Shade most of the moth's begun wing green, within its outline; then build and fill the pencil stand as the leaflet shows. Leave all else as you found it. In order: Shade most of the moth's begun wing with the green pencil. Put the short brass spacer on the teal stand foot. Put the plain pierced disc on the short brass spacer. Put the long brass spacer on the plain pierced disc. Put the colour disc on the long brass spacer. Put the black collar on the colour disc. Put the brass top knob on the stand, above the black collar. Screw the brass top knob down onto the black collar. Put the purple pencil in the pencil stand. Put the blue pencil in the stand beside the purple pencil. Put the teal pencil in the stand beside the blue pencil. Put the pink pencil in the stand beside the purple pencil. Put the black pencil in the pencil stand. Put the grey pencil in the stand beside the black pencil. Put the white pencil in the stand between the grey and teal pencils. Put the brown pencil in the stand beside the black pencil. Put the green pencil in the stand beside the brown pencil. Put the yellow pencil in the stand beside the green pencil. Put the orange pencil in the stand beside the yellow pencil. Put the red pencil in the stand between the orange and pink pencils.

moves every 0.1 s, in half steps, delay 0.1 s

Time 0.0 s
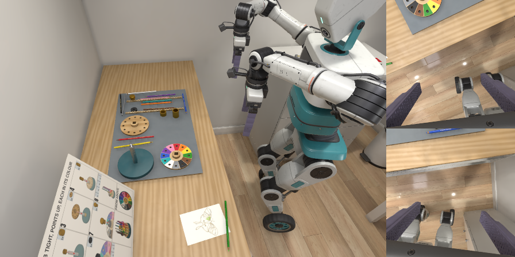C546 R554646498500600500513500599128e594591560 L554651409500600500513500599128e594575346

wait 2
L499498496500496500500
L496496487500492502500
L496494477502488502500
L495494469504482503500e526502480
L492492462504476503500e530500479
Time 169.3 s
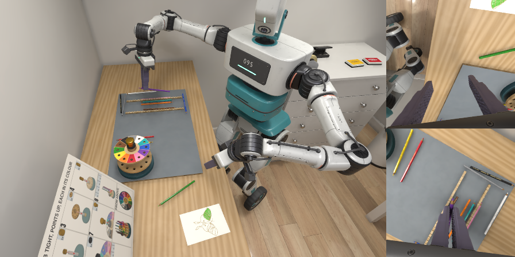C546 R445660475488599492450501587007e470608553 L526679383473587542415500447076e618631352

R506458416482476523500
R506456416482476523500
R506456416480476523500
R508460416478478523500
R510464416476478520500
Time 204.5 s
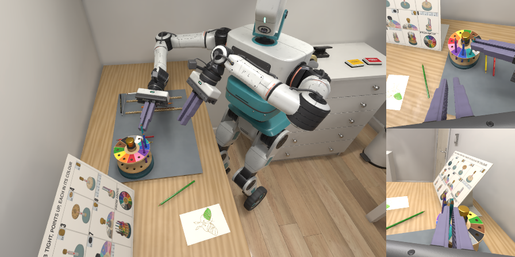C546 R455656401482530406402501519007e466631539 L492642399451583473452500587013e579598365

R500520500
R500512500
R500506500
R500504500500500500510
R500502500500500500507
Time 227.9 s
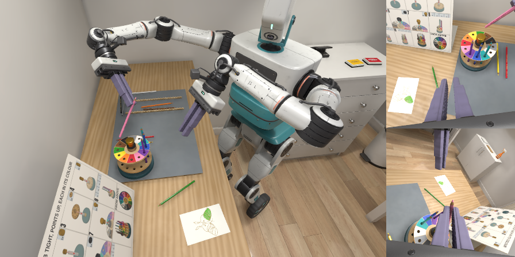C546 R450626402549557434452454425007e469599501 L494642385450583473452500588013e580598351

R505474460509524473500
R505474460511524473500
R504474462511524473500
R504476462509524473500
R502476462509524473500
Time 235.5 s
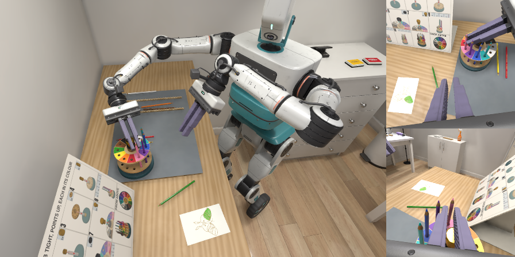C546 R452660382543545422413500452013e467617494 L494642385450583473452500588013e580598351

R489480520
R485468528
R482460536499498504500
R481460541498494510506
R481474543497490516500
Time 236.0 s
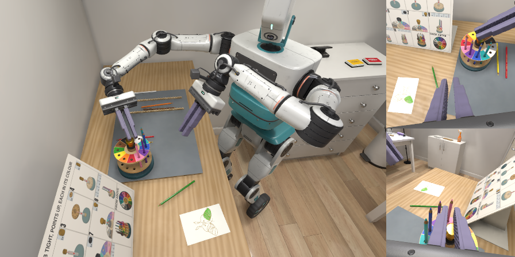C546 R448652389543546422413497451013e467613499 L494642385450583473452500588013e580598351

R480490545494486521500
R480504547493482527500
R480514549495482532500
R482520550495482532500
R482522550495482532500e499496528
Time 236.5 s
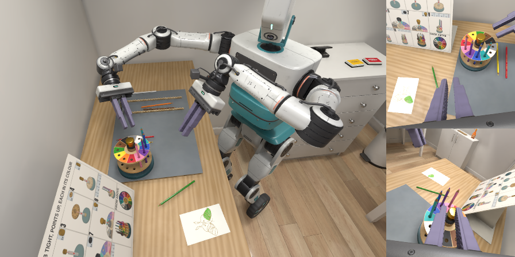C546 R443652402542552426424475440019e466611506 L494642385450583473452500588013e580598351

R482522550495480532500e502494527
R482520550493480531500
R479520551493482531500
R480520549495480532500
R480518549495478530500
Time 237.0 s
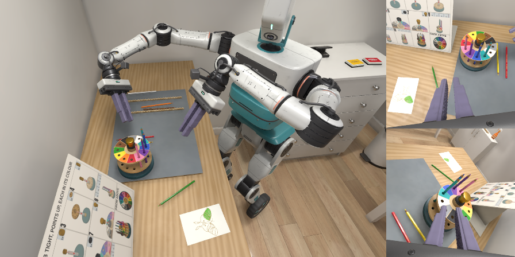C546 R438658416538560429448451431019e466611515 L494642385450583473452500588013e581598351

R480520549497478530500
R479520551497478530500
R482520550495476528500
R482520550497476528500
R482520550497476528500
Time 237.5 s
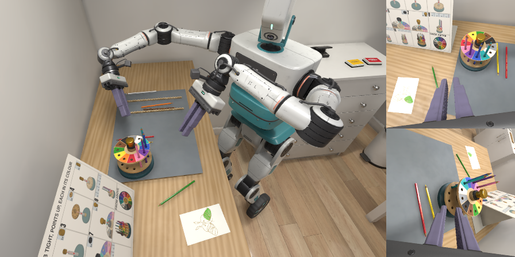C546 R432663430535567434480437425019e467612521 L494642385450583473452500588013e581598351

R481520552497476528500
R479520551497476528500
R480520549497476528500
R480520549497476528500
R480520549498476526500
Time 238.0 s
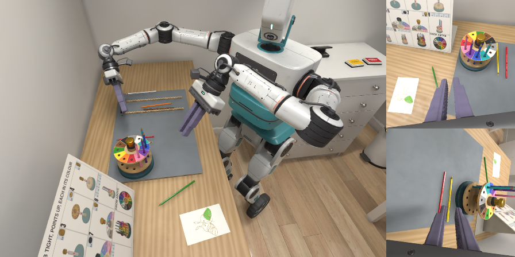C546 R427669444530574440515434426019e468613527 L494642385450583473452500588013e580598351

R480518549498474524500
R481518552500472524500
R481520552500472524500
R482520550500472524500e501498508
R480520549500472524500e503494509
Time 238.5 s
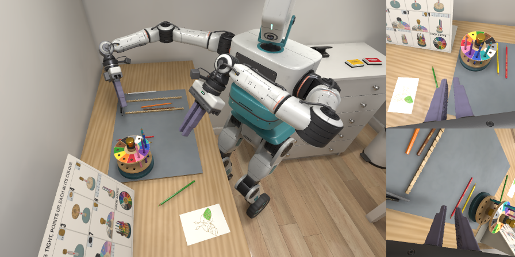C546 R421674458526580446548441435019e469615531 L494642385450583473452500588013e580598351

R480518549500472524500e502500511
R479518551500472524500
R479520551500470524500
R479520551500470522500
R482520550500470522500
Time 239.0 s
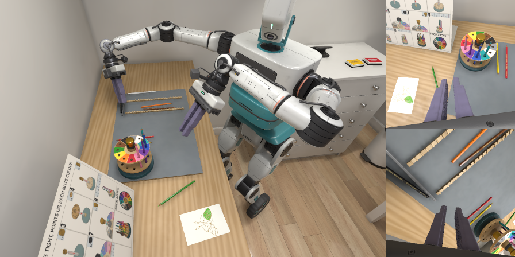C546 R416679472521585452576455453019e470615534 L494642385450583473452500588013e580598351

R482520550502470523500
R479518551503470521500
R479518551503470519500
R481520552505468519500
R483518552505468519500
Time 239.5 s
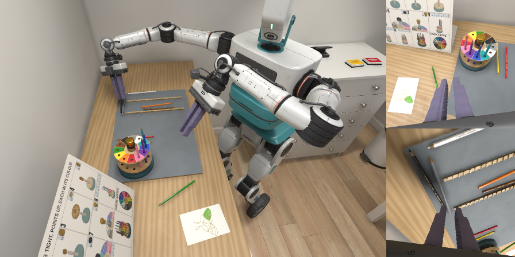C546 R410684486517590459593472477019e471617536 L494642385450583473452500588013e580598351

R481518552503468519500
R482520550503468519500
R482520550505468519500
R482518550505468519500
R482514546503472517500
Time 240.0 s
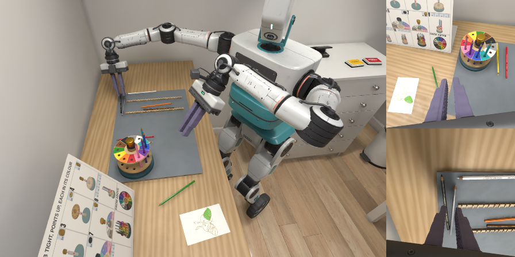C546 R405689500512593466599490507019e471618537 L494642385450583473452500588013e580598351

R484514538504476515500
R489510527502484511500
R493506517501490506500
hold
hold
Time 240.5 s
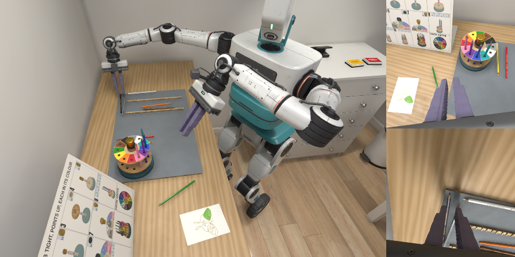C546 R402692508507595469597500524019e471620539 L494642385450583473452500588013e580598351

hold
hold
R498504500
R496510497
R494518497
R492524497
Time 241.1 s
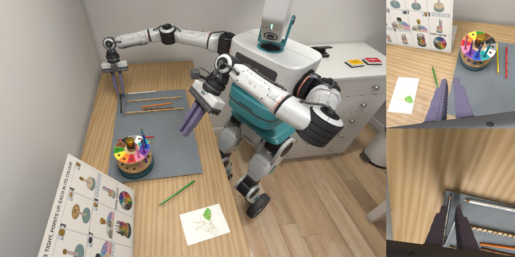C546 R402693507507595470597500524019e471620538 L494642385450583473452500588013e580598351

R494522497500498500500
R498516500
hold
R500502500
R500502500502500500481
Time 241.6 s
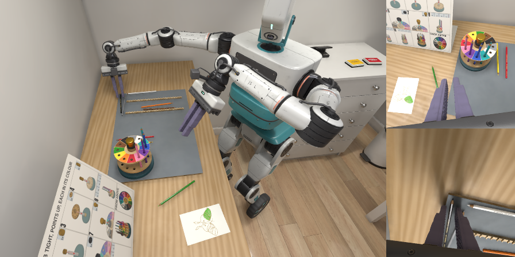C546 R401698507508595470597500524019e470623534 L494642385450583473452500588013e580598351

hold
hold
hold
hold
hold
